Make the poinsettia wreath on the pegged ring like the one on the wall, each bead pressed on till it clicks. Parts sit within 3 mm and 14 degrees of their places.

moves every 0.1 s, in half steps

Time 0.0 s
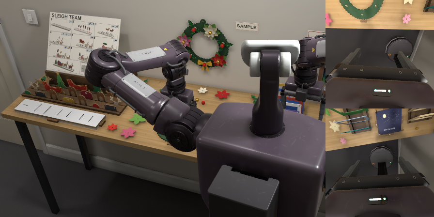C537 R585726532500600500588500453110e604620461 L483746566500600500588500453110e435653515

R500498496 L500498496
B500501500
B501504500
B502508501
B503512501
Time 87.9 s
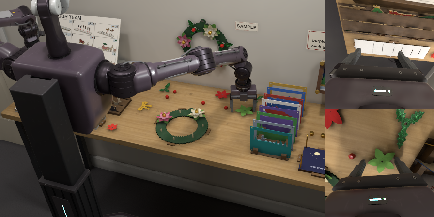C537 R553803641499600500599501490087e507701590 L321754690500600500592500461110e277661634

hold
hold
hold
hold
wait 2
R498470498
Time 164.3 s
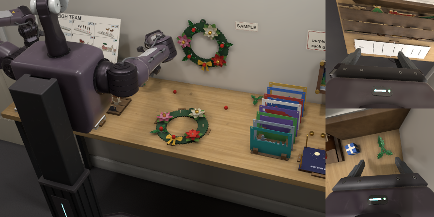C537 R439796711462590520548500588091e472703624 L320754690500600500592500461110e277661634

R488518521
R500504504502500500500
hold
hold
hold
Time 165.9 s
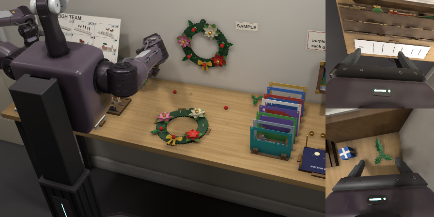C537 R437800714462590521548500588091e463708627 L320754690500600500592500461110e277661634

R494510497
hold
hold
hold
hold
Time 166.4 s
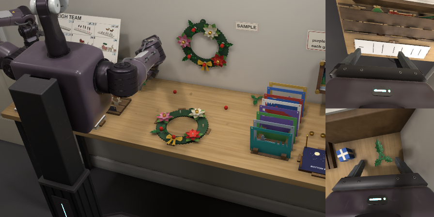C537 R437802714462590521548500588091e461709627 L320754690500600500592500461110e277661634

hold
R501496494500498500500
R501496492
hold
R501498494
hold
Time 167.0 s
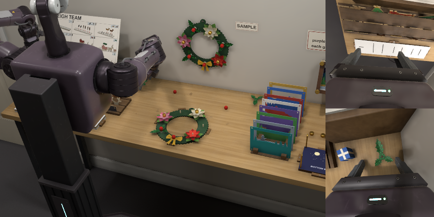C537 R437802714461590521547500588091e461709627 L320754690500600500592500461110e277661634

hold
R501500494
R501500494500500500460
R501500494500500500460
R501498494500500500460
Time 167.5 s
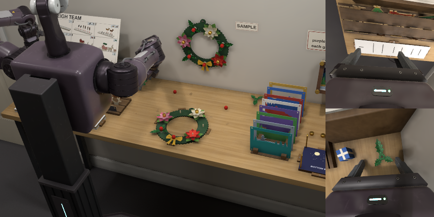C537 R437802714461590521547500588091e460710627 L320754690500600500592500461110e277661634

hold
R501496494502500500471
hold
hold
R501498494
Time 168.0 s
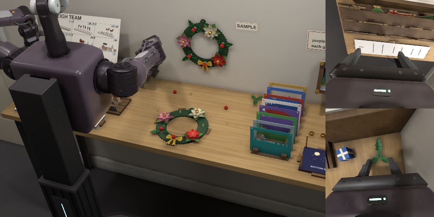C537 R437802714461590521547500588051e461710627 L320754690500600500592500461110e277661634

hold
hold
R501498492500500500497
hold
hold
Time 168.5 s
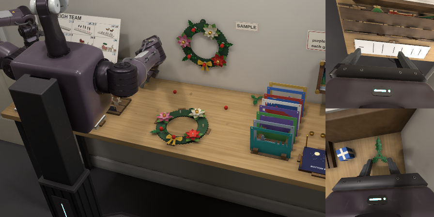C537 R437802714461590521547500588046e461710627 L320754690500600500592500461110e277661634

hold
hold
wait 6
R511470489
R524446480
R535442467500496500500
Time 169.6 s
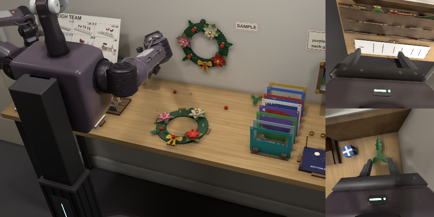C537 R440795712461590521547499588046e468706625 L320754690500600500592500461110e277661634

R539456453500492500500
R542476442500488502500
R542494434498484502500
R538506433498482500500
R532516439500482500500
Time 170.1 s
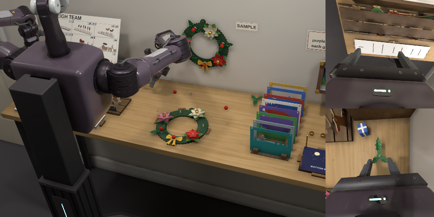C537 R451792696459590515534500594046e486700615 L320754690500600500592500461110e277661634

R517532451500486500500
R503542468500492500500
R493536485
R492524497
R492514501
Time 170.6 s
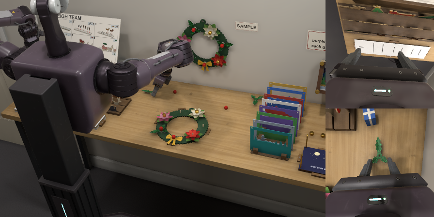C537 R451801691458590513529500596046e489704613 L320754690500600500592500461110e277661634

R496508498500500500518
R500504496
hold
hold
hold
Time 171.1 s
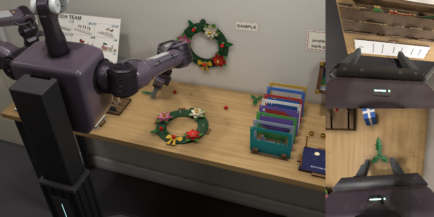C537 R451802691458590513529500596064e488705613 L320754690500600500592500461110e277661634

hold
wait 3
R500498498
R500498500
hold
hold
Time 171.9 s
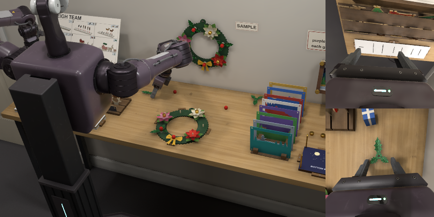C537 R450802691458590513529500596064e487705614 L320754690500600500592500461110e277661634

hold
R513472493
R525448490500500500522e519468492
R525446490e517464492
R511460491
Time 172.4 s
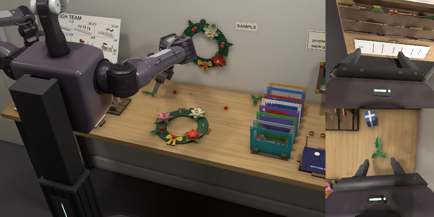C537 R455793690458590513529500596064e491700611 L320754690500600500592500461110e277661634

R486478499
R467492507
R467498507
R480498504500496500500
R488498501500478496500
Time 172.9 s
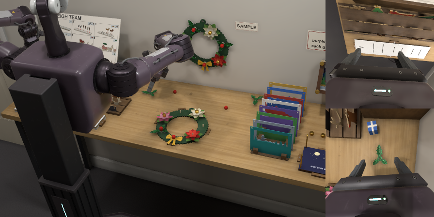C537 R448791692458590511526500597086e489699613 L320754690500600500592500461110e277661634

R488498499499456488500
R486500499500430478500
R488498501502412474500
R490496503504418476500
R494496499506432480500
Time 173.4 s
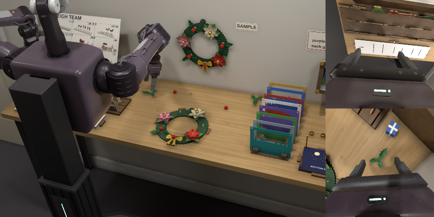C537 R445791693477597490460500591086e467692627 L320755690500600500592500461110e277661634

R498498496510440483500e452500518
R498500496511438485500e465508513
R494508495515426485500e481506508
R492514499520418484500e496504502
R492526497517430488500
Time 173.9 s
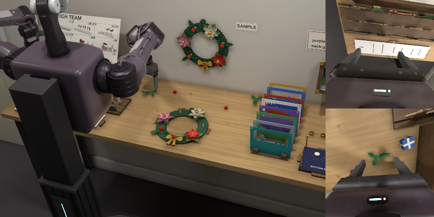C537 R443793693498600496411500546086e461691629 L320754690500600500592500461110e277661634

R494534497513450493500
R498522498508474497500
hold
hold
hold
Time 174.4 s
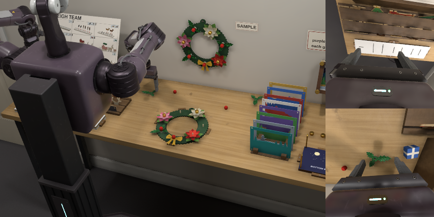C537 R443798693500600500405500530086e462692629 L320754690500600500592500461110e277661634

R500510496
R502520496
R502522496e490528501
R502518496e492530501
hold
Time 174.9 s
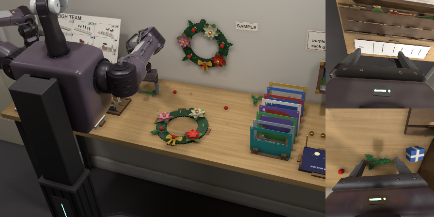C537 R443803693500600500405500531086e461696629 L320754690500600500592500461110e277661634

R500502496
hold
R500500496500500500483
hold
hold
hold
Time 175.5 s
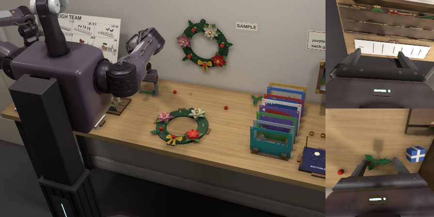C537 R443803693500600500405500531075e461697629 L320754690500600500592500461110e277661634

hold
hold
hold
R500498496500500500497
hold
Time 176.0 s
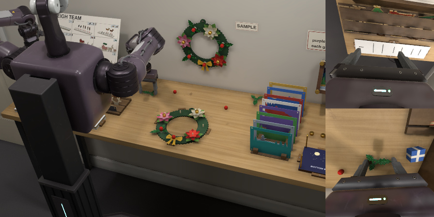C537 R443803693500600500405500531068e461697629 L320754690500600500592500461110e277661634

hold
hold
hold
hold
hold
R500470496
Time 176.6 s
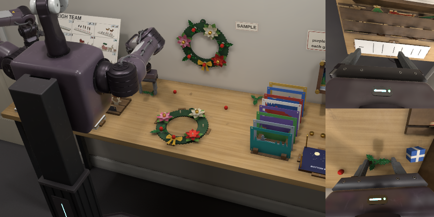C537 R443802693500600500405500531067e461697629 L320754690500600500592500461110e277661634

R503444494500502500500
R516440481500512500500
R528456462500526502500
R543476444500542502500
R557492429500556500500
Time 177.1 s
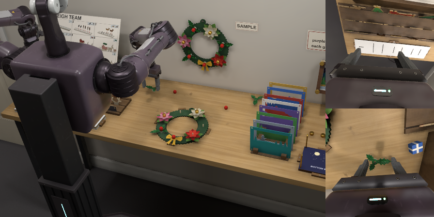C537 R450791684500600500415500553067e474688624 L320754690500600500592500461110e277661634

R566498420500564500500
R569500412500570500500
R571500410500572500500e577504429
R569500410498570502500e573502425
R564504418498564502500e559510427
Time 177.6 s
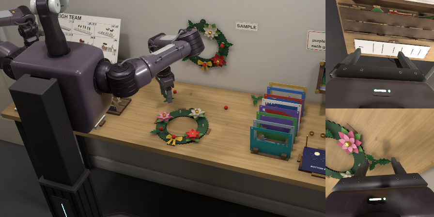C537 R469791661500600500465500594067e499689604 L320754690500600500592500461110e277661634

R557512429500556500500e546514434
R543520446500544500500e531514453
R530522463500530500500
R514516479498514500500
hold
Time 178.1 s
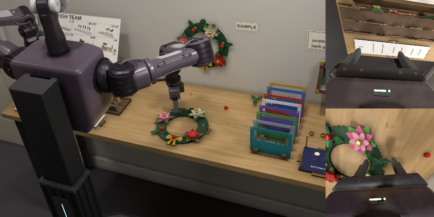C537 R477796651500600500495500600067e507692592 L320754690500600500592500461110e277660635

R500500500500500500500
hold
R500498496
R502498496
R514500499
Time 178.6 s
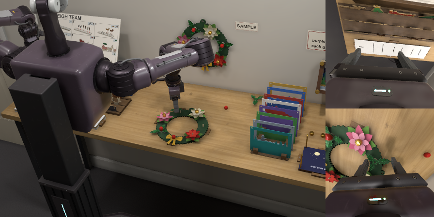C537 R478796651500600500495500600067e507692592 L320754690500600500592500461110e277660635

R526504500
R522506500
R512506499
R504504498
R500504498
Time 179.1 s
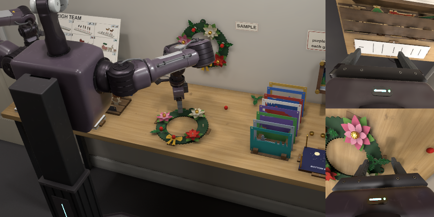C537 R481797651500600500495500600067e507693591 L320754690500600500592500461110e277660635

R498506498
R500508498
R500506498
R500504498
hold
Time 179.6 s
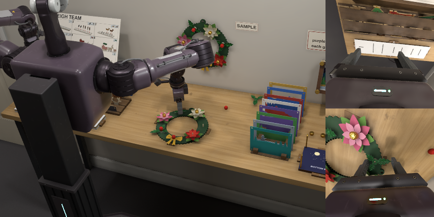C537 R481799651500600500495500600067e507694591 L320754690500600500592500461110e277660635

hold
hold
R500504496
R500508496
R500510498
R500508498500500500516
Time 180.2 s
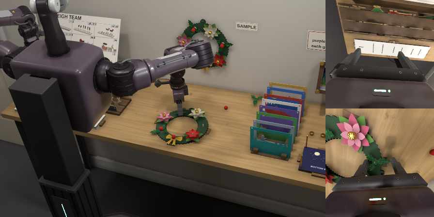C537 R481801651500600500495500600067e507695592 L320754690500600500592500461110e277660635

hold
hold
hold
hold
hold
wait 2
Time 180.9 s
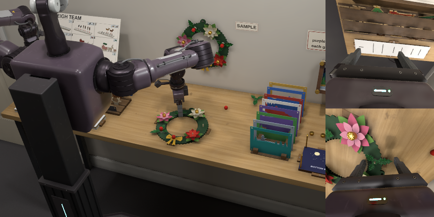C537 R481801651500600500495500600083e507695592 L320754690500600500592500461110e277660635

R500474496
R500452500500504500460
R498450522500520502460
R495462550499540506460
R490480581501564508460
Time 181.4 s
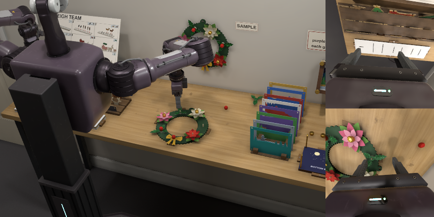C537 R481792657498600500510500599066e506692593 L320754690500600500592500461110e277660635

R486496605503580510463e456522566
R485506613505586511500e447528567
R486514605507582511500e446532561
R486524581507566507500
R491530557506546503500
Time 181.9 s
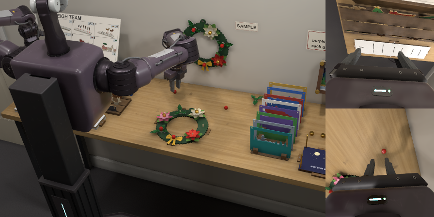C537 R477794685491599508574501567029e493699610 L320754690500600500592500461110e277660634

R495522530504524502500
hold
hold
hold
R502506498
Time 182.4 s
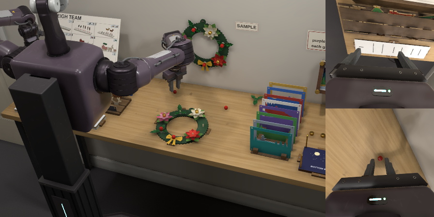C537 R476797689491599511581501559029e490702612 L320754690500600500592500461110e277660634

R502514500
R500518500
R500518500502500500471
R500512498
R500504496
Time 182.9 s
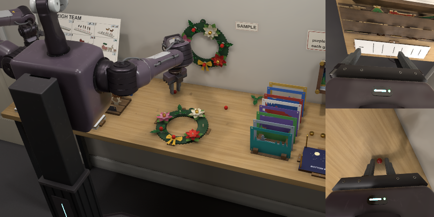C537 R476802690491599511581500559029e489705613 L320754690500600500592500461110e277660634

R500500496
hold
hold
hold
hold
R503474494
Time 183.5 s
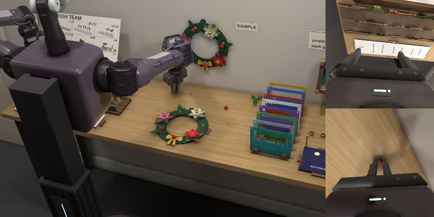C537 R476801689491599511581500559015e489705613 L320754690500600500592500461110e277660634

R505448488500502500500
R509444471500510500500
R507458450500522500500
R509478427500536500500e552492441
R513492409500546500500
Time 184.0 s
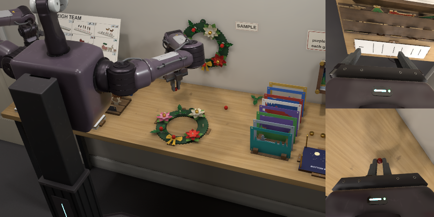C537 R478791677495599513592499540015e500700602 L320754690500600500592500461110e277660634

R514500397500554500500
R512502393498558502500
R510506398498554502500
R508510410500546500500
R506520434500536500500
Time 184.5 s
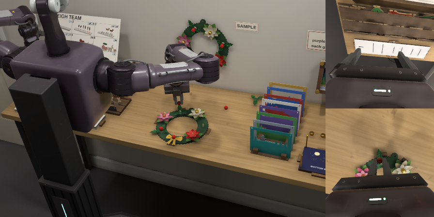C537 R481793651501599514600500493015e511702579 L320754690500600500592500461110e277660635

R506524456500526502500
R504516478
R501506492500504500500e500496504
hold
hold
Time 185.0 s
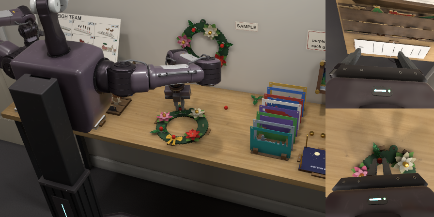C537 R482796647502599514599500484015e512703575 L320754690500600500592500461110e277660635

R498502500
R498506500
R498508498
R498508498
R500508498
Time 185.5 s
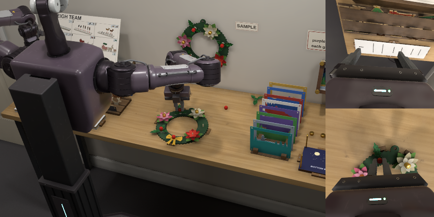C537 R481798647502599514599500484015e512703576 L320754690500600500592500461110e277660635

R500508498
R500508498
R500508498
R500512498
R500514498
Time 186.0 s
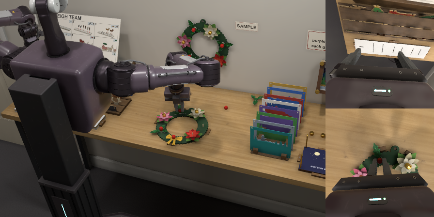C537 R481799647502599514599500484015e512704576 L320754690500600500592500461110e277660635

hold
hold
R500506498498500500512
R500502498
R500500498
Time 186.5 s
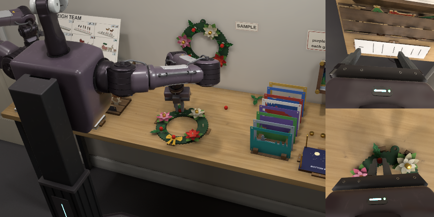C537 R481799647503599513599500484015e511704576 L320754690500600500592500461110e277660635

hold
hold
hold
hold
R500498496
hold
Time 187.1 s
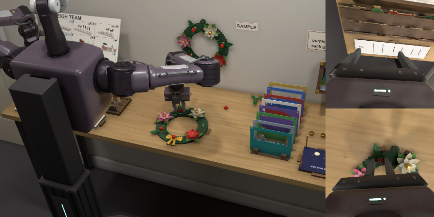C537 R481799647502599513599500484027e511704576 L320754690500600500592500461110e277660635

hold
hold
R501468494
R499438490
R499430490
R499442488
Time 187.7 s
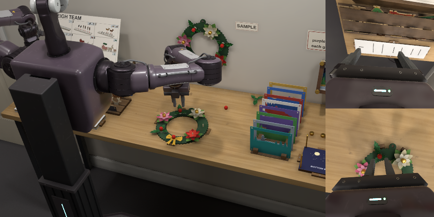C537 R481788646503599514599500484027e513700573 L320754690500600500592500461110e277660635

R499466492
hold
R500498500
hold
hold
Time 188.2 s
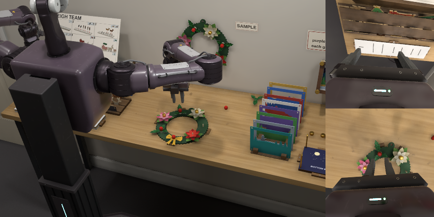C537 R481784645502599513599500484027e513699573 L320754690500600500592500461110e277660635

R500500496 B500494500
B500485500
B500474500
B499464499
B499454499
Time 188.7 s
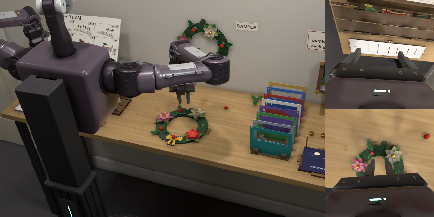C537 R490784641503599513599499484027e523699568 L329754686500600500592499461110e286660631

B499447499
B499443499
B499440499
B500438499
B500438499
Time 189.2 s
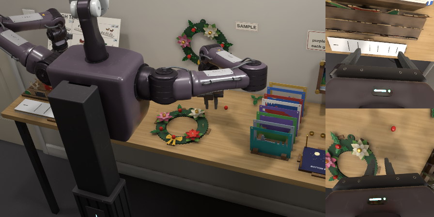C537 R520784628503599513599500483027e552699555 L359754673500600500592500461110e316660618

B499441499
B499445499
B499450499
B499458500
B500467500
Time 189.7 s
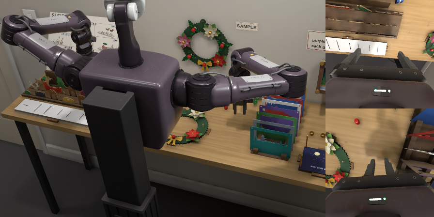C537 R548784615502599514599500483027e578699543 L387754661500600500592500460110e343660606

R494498501500500500500 B500477500
R494498501 B500487500
hold
hold
hold
